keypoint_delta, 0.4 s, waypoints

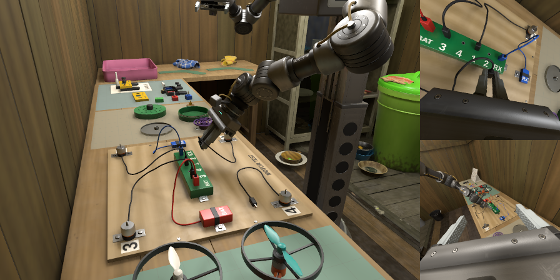R 5 8 1308, -11 25 -96, -99 -7 10, 110. L -19 377 810, -62 78 -7, -38 -22 90, 12. Base. Camera 449, 0 41 91, 100 0 0

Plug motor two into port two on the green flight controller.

R500500500 L480527502468460451456446470 B500500500
